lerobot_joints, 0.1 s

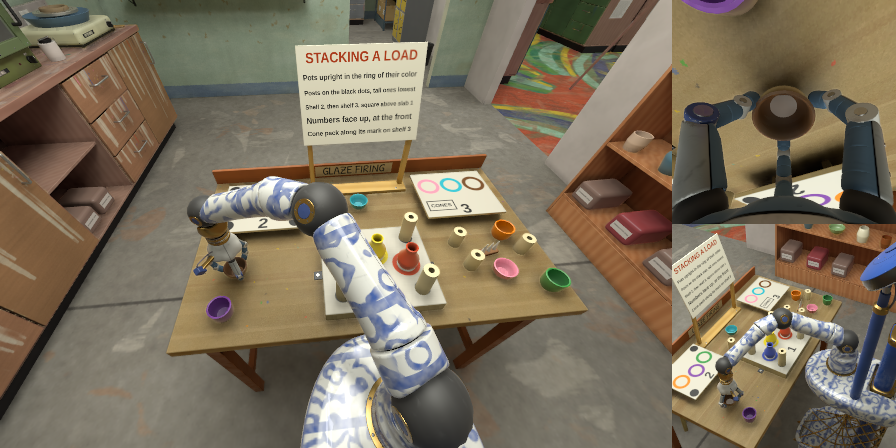R joints -22 61 42 70 -41 63 37, 480 409 43, 1 1 -100, 87 50 1, 61, tips 0 -38 146, 34 19 146, -34 19 146. Torso joints 591. Base. Head -6 49. Camera 18 144 738, 66 -7 -75, -10 -99 0
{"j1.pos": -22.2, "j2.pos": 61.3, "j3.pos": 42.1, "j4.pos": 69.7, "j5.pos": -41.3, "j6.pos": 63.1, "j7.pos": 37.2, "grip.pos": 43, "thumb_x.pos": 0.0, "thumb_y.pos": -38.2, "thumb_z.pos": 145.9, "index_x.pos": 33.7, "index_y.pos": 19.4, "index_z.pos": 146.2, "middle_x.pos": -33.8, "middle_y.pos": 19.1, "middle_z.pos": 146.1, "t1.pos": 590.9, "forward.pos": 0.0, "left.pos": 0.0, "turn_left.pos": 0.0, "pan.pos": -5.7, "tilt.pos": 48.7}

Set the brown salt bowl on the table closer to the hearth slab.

{"j1.pos": -17.6, "j2.pos": 56.7, "j3.pos": 44.3, "j4.pos": 75.8, "j5.pos": -40.9, "j6.pos": 63.1, "j7.pos": 37.2, "grip.pos": 33, "thumb_x.pos": 0.0, "thumb_y.pos": -27.5, "thumb_z.pos": 142.7, "index_x.pos": 18.8, "index_y.pos": 11.2, "index_z.pos": 141.8, "middle_x.pos": -18.9, "middle_y.pos": 11.0, "middle_z.pos": 141.7, "t1.pos": 591.2, "forward.pos": 0.1, "left.pos": 0.0, "turn_left.pos": 0.0, "pan.pos": -5.7, "tilt.pos": 48.7}
